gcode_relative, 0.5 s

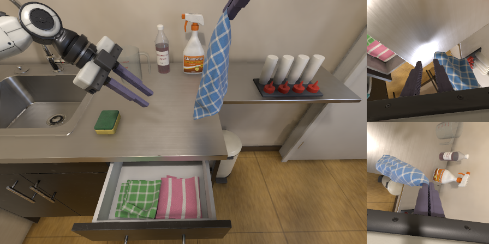R 603 -107 1268, 57 25 -78, 78 13 61, 2. L 539 109 1069, 10 -64 -76, 90 -27 35, 27. Base. Head 0 46. Camera 151 0 1370, 70 0 -72, 0 -100 0

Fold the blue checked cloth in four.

T1 G91 G1 X0.0 Y0.0 Z0.0 A0.0 B0.0 C0.0 S0.0
